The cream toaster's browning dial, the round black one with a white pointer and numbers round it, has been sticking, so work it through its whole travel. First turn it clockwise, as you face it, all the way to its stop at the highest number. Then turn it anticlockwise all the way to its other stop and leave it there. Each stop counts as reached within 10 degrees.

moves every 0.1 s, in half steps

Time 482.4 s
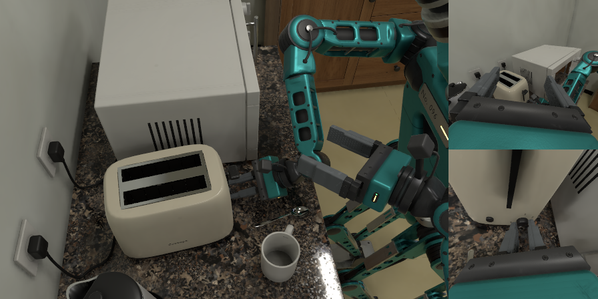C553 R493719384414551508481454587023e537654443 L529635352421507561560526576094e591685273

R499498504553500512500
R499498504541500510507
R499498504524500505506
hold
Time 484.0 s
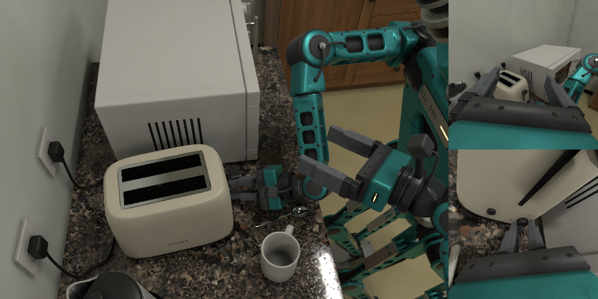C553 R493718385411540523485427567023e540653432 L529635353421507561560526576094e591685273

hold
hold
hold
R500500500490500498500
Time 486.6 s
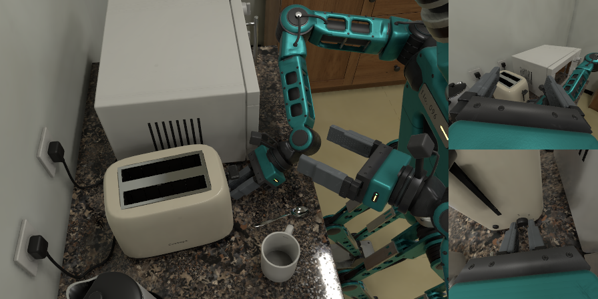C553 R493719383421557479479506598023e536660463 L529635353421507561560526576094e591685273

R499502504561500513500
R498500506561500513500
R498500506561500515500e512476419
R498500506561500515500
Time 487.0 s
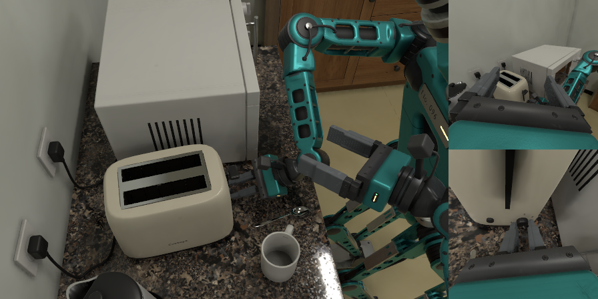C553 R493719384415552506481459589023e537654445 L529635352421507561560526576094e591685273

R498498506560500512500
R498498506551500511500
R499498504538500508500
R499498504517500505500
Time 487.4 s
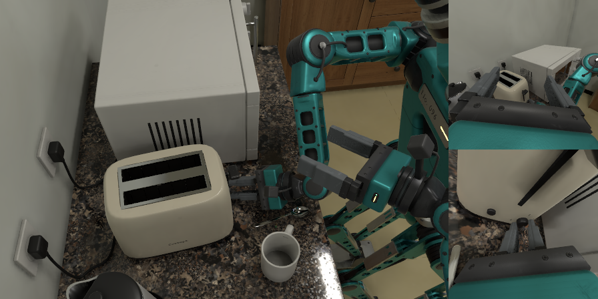C553 R493718385411539524486426566023e540653431 L529635352421507561560526576094e591685273

R499500502504500501500
hold
hold
R499500502498500499510
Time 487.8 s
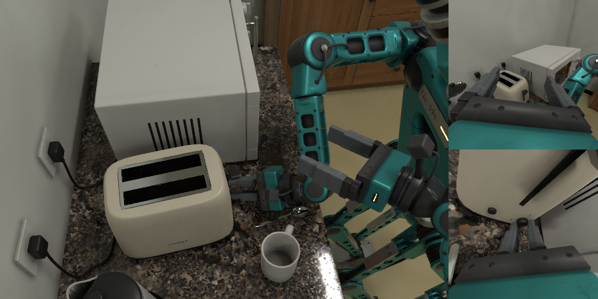C553 R493718385411538525486425564023e540653430 L529635352421507561560526576094e591685273

R499500502498500499509
hold
hold
R501500498490500498500
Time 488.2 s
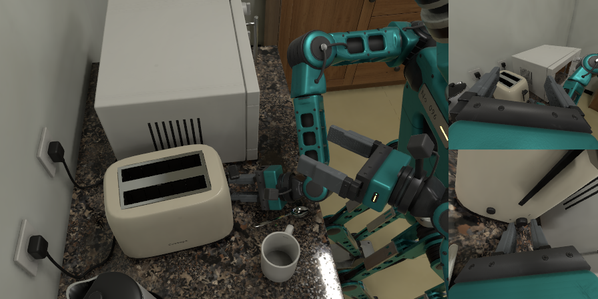C553 R493718385411539524485426565032e540653431 L529635352421507561560526576094e591685273

R499502497466500493500
R499504497443500486500
R501504496429500483500
R502504494424500481500
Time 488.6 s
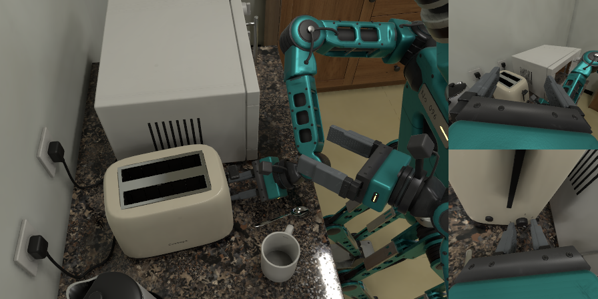C553 R493719384415553503480464591032e537654444 L529635352421507561560526575094e591685273

R500502494420500480500e489522599
R500500494423500483500
R502500494435500485500
R501500496451500487500
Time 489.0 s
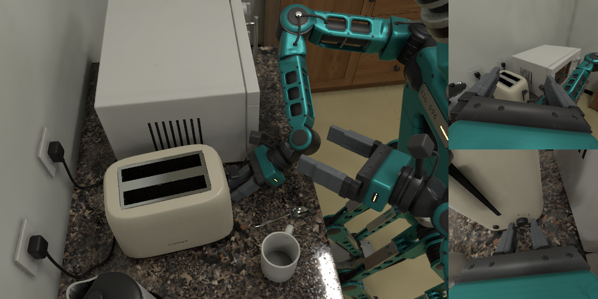C553 R493719383422557473480518596032e536661465 L529635353421507561560526575094e591685273

R501500498474498494500
R500500500
hold
hold
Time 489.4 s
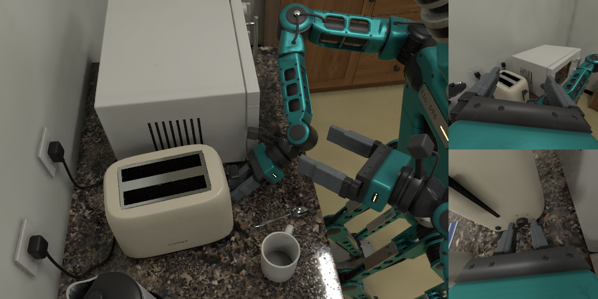C553 R493719383423556468479525594032e537664470 L529635352421507561560526576094e591685273

R500500500502500501488
hold
hold
hold
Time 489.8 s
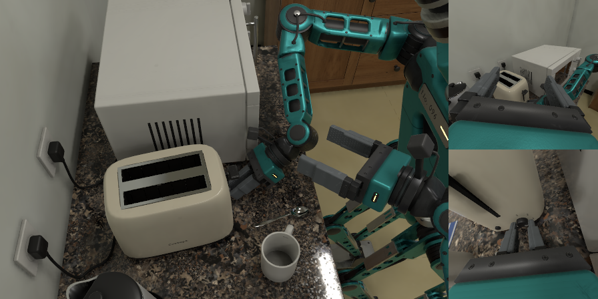C553 R493719383423556469479525595023e537664470 L529635353421507561560526576094e591685273

R500500500506500500500
R499502502526500506496e497472463
R499502504543500510500
R499502504555500513500
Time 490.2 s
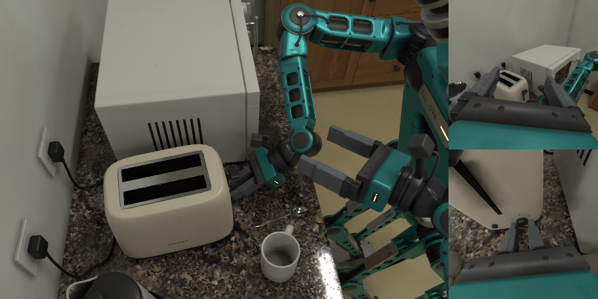C553 R493719383420558482478500598023e536659463 L529635352421507561560526576094e591685273

R499500504559500514500
R498500506561500515500
R498500506561500515500
R498500506561500515500e515486418
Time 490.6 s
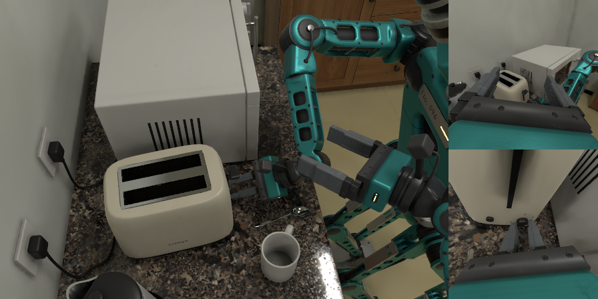C553 R493719384414551508481453586023e537654445 L529635352421507561560526576094e591685273

R498498506557500514500
R498498506551502511500
R499498504538502508500
R499498504517500505500
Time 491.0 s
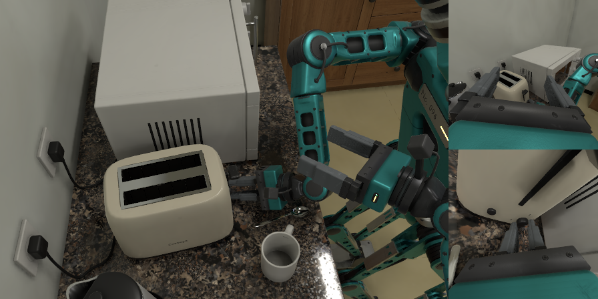C553 R493718385411539524486426566023e540653431 L529635352421507561560526576094e591685273

hold
hold
R500500500500500500500
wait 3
R500500500498500499510
R500500500500500500509
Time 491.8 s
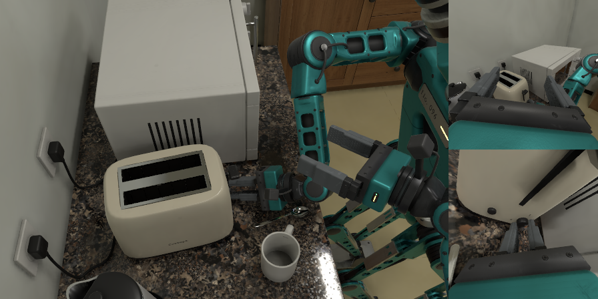C553 R493718385411538524486426565023e540653430 L529635352421507561560526576094e591685273

R500500500500500500500
hold
R500500500494500498500
R500502500471500493500
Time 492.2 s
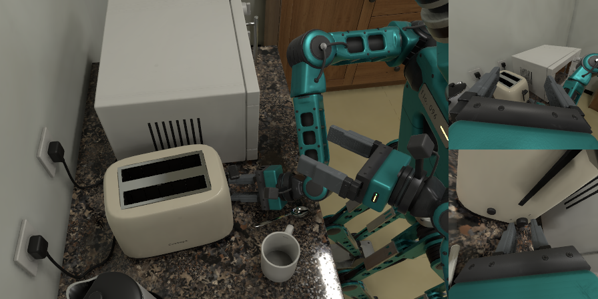C553 R493718385411540522485429568032e540653431 L529635352421507561560526576094e591685273

R499504497445500487500
R499504497429500483500
R501504496421500482500
R502502494419500481500
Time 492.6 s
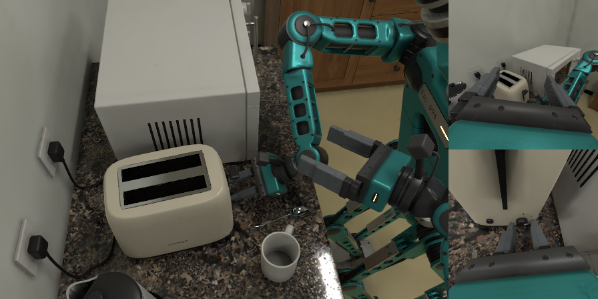C553 R493719384417556495479478595032e536655450 L529635352421507561560526575094e591685273

R501500492422500480500e495532601
R500500494429500483500e501536584
R501500496445500487500
R501500498471500493500
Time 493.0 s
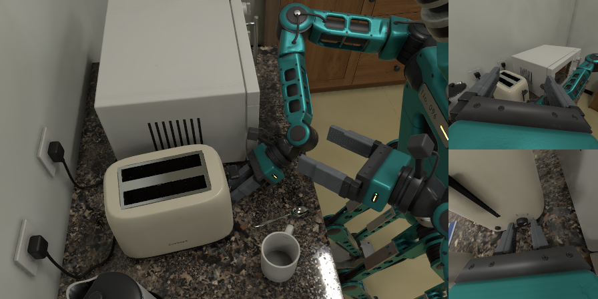C553 R493719383423556468480527594032e536663469 L529635353421507561560526575094e591685273

hold
hold
hold
R500500500500500500488
R500500500
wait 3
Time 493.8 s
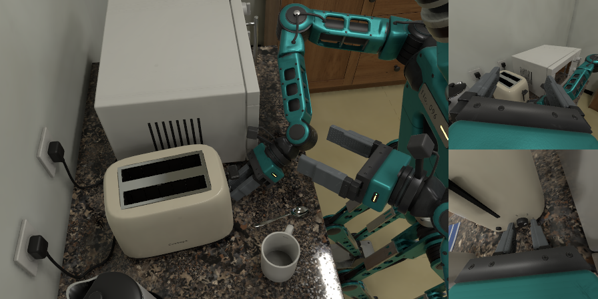C553 R493719383424555467480528594032e537664470 L529635353421507561560526576094e591685273

hold
hold
hold
R500500500506500502500
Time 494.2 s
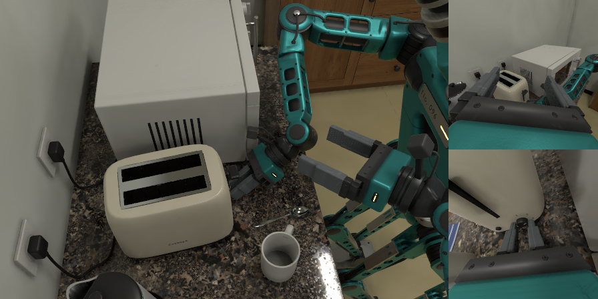C553 R493719383424555467480528594023e537664470 L529635352421507561560526576094e591685273

R499500502525500508496
R499500504545498511500
R499500504560500512500e499456426
R498500506567500515500
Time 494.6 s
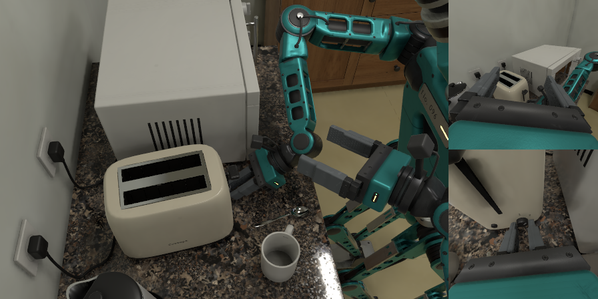C553 R493719383420558485479496598023e536658459 L529635353421507561560526576094e591685273

R498500506571500517500
R498498506571500517500e514474409
R498498506569500516500
R498498506564500517500
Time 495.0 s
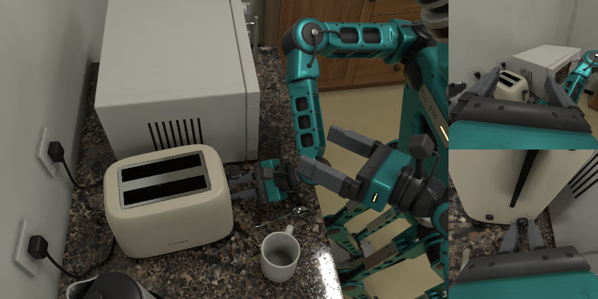C553 R493719384413548515483443581023e538653438 L529635352421507561560526576094e591685273

R499498504549500513500
R499498504531500508500
R499498504514500503500
hold
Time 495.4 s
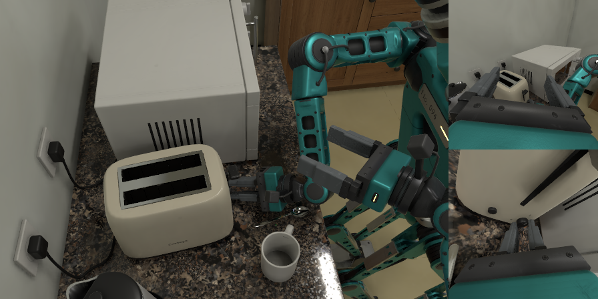C553 R493718385411536526487423562023e541653429 L529635352421507561560526576094e591685273

R499500502500500500500
hold
R499500502500500500510
R499500502500500500506
hold
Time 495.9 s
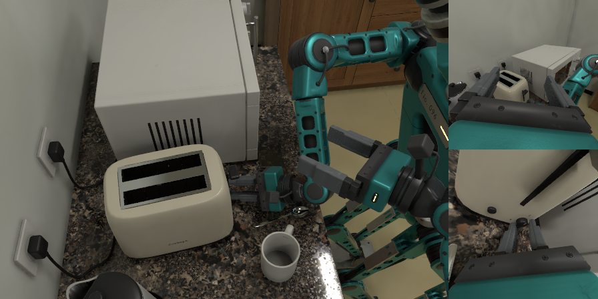C553 R493718385410536526487422562031e541653429 L529635352421507561560526576094e591685273

hold
R503498499498500499500
R510492497
R515488495
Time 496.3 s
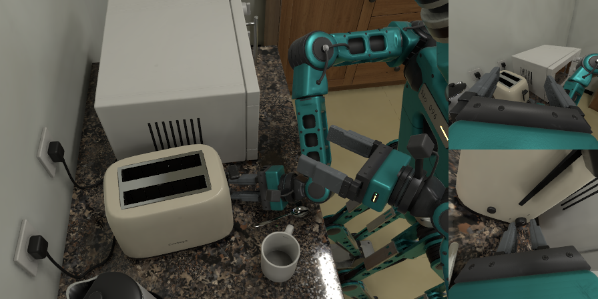C553 R494717385410536526486423562029e541653429 L529635353421507561560526576094e591685273

R512492496
hold
hold
R501500498500500500540
R512490496498500499540
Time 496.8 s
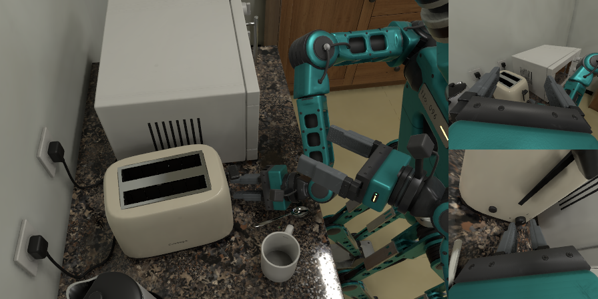C553 R495716384410536526487423562029e541652429 L529635353421507561560526576094e591685273

R526480493494500498540
R542464493490500498540
R550450494486500497540
R550442494483500495540
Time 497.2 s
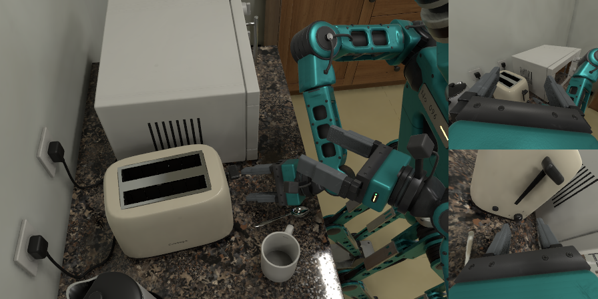C553 R504709382411540522485428568059e542647431 L529635352421507561560526576094e591685273

R547440495483502495535
R545442494483502495500
R543446495480500496500e515454517
R536456497482500497500e522448509
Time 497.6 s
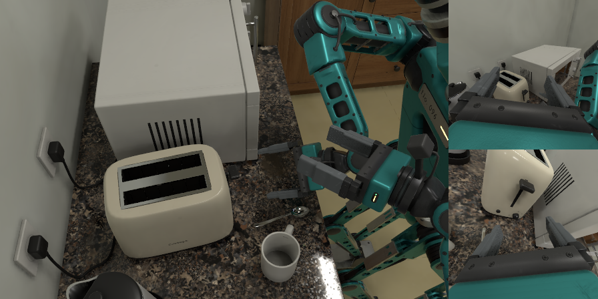C553 R514696381413546516483439578094e544638436 L529635353421507561560526575094e591685273

R527466498488500498500e517464507
R514482497494500498500e507486505
hold
R500500500
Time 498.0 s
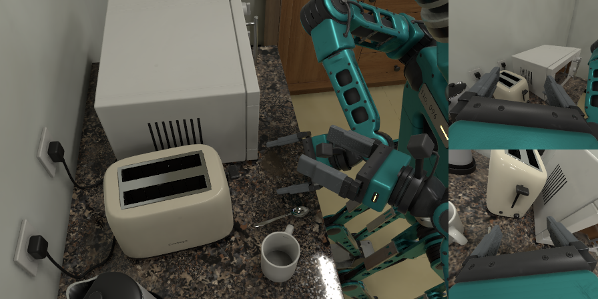C553 R518691381413548514482444581094e546633437 L529635353421507561560526576094e591685273

hold
hold
hold
hold
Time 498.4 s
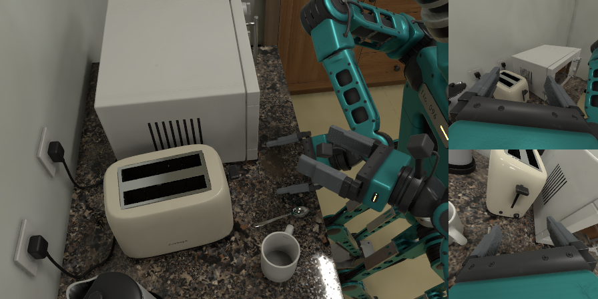C553 R518691381413547514482444581094e546633437 L529635352421507561560526576094e591685273

hold
hold
hold
hold
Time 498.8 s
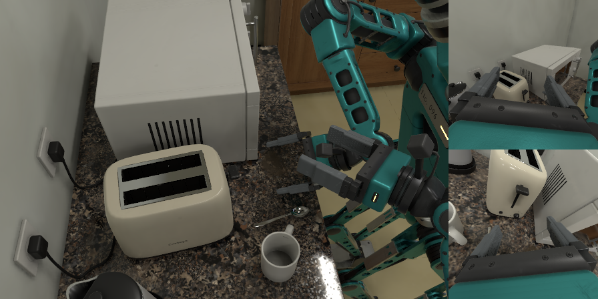C553 R518691381413547514482444581094e546633437 L529635353421507561560526576094e591685273

done
